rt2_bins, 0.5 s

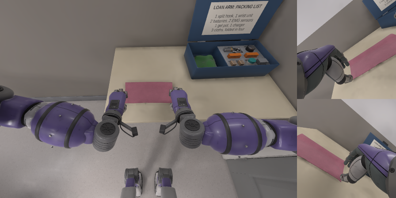R 420 -111 821, 47 0 -88, 88 0 47, 31, tips 15 24 124, 21 70 125, 4 69 125, -13 70 122. L 411 111 821, 47 0 -88, -88 -1 -47, 30, tips 15 -24 124, 21 -69 125, 4 -69 126, -13 -69 122. Base. Head 0 60. Camera 157 0 1284, 50 0 -87, 0 -100 0

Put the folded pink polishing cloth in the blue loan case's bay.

0 127 128 135 128 130 128 174 128 128 128 128 128 128 128 128 128 128 128 128 127 128 135 128 130 128 175 128 128 128 128 128 128 128 128 128 128 128 128 128 128 128 128 128
